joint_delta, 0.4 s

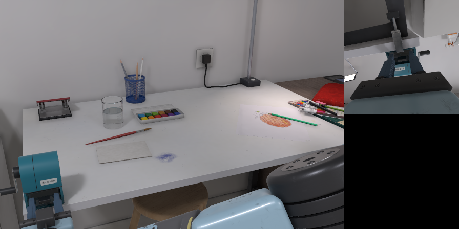R joints -110 89 -54 65 -42 57 129, 460 802 22, 100 0 1, 0 100 0, 40. Camera -222 778 495, 86 -34 -38, -37 -93 0

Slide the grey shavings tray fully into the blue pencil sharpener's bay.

R488497503504504509499540
